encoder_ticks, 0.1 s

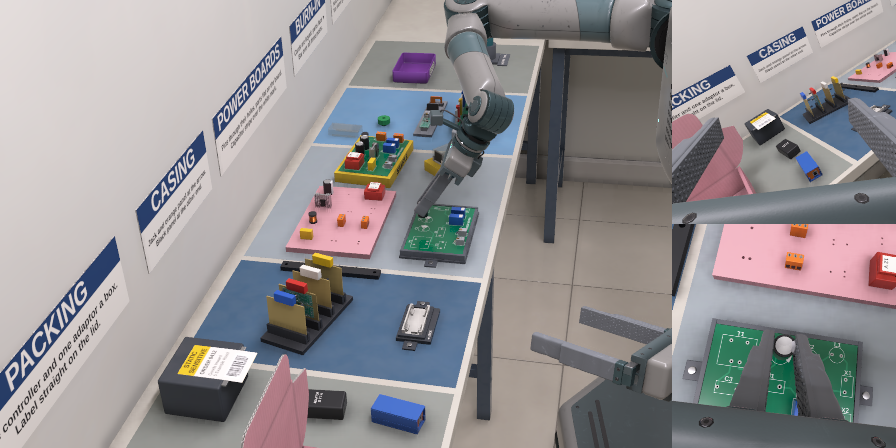R joints 88 24 -104 124 -130 91 113, 581 -79 835, 52 -9 -85, -17 -99 0, 20. L joints -10 38 72 106 116 -91 120, 381 593 1037, 82 -57 -7, -57 -77 -28, 128. Torso joints 632. Base. Camera 549 1652 1871, 11 -84 -53, -99 -8 -7
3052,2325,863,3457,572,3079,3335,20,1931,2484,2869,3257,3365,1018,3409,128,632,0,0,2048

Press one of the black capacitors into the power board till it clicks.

3035,2320,846,3449,548,3072,3349,0,1931,2485,2870,3258,3366,1018,3411,128,631,0,0,2048
